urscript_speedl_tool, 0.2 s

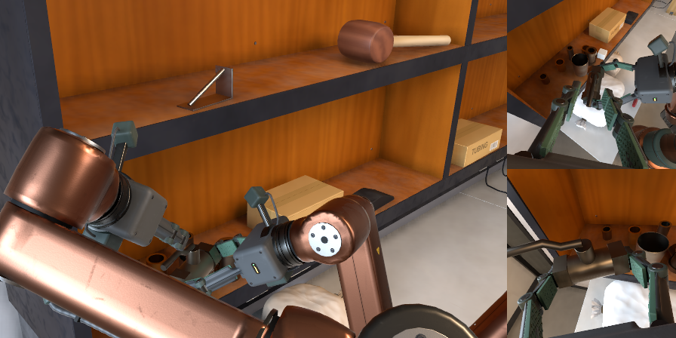R -92 508 738, -78 51 36, 40 -4 92, 100. L -123 383 652, 19 66 73, 91 16 -39, 40. Camera 667, 0 40 92, 100 -1 0

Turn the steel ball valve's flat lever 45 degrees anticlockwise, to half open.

speedl(in_tool([0.000, 0.000, 0.000, 0.00, 0.00, 0.00]), a=5) # right
rq_move(92) # right
speedl(in_tool([-0.004, 0.001, 0.013, 0.00, 0.00, 0.00]), a=5) # left
rq_move(181) # left
